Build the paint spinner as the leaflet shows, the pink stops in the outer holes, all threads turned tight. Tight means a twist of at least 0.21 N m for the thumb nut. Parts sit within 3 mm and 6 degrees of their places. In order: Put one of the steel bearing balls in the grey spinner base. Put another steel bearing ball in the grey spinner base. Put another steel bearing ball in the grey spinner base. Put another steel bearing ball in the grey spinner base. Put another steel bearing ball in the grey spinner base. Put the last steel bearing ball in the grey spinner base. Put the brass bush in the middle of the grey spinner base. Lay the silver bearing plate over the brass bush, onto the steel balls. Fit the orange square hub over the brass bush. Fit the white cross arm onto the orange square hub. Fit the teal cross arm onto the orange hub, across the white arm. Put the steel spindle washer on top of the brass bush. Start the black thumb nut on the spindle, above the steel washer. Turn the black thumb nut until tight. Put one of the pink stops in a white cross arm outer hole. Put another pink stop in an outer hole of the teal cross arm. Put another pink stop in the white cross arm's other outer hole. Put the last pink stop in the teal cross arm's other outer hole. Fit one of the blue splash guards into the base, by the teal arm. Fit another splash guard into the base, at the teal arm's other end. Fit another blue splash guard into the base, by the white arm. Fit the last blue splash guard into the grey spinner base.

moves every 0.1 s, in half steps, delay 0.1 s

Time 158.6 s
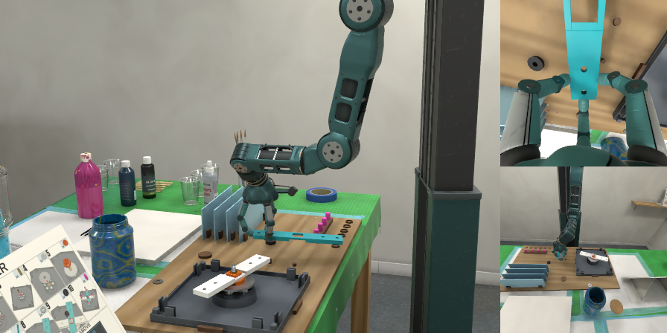C515 R506666699500600500443500418044t500469652i528516651m476514651e555597656

R501476458500462500500
R500478457500462500500i474483487
R501478456499462498500i474483487m521489490
R502480457499462498500i474483487
R501482458500462500500t500521491i475483487m521489490
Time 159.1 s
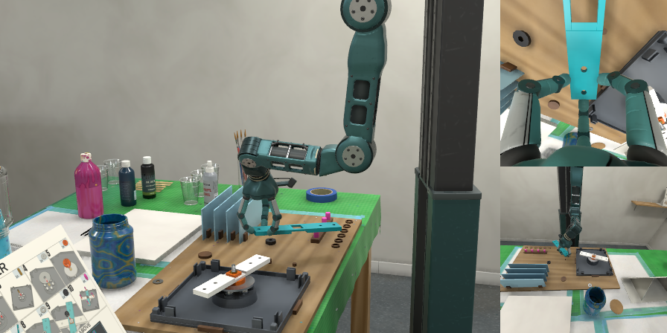C515 R506658686501600500478500402044t500469652i528516651m476514651e565598651

R500484457502464499500i475483487m521489490
R500484457502464499500i475483487m521489490
R501484458499462498500i475483487
R502484457499462498500i475482487
R501486456500462500500i475482487m521489491
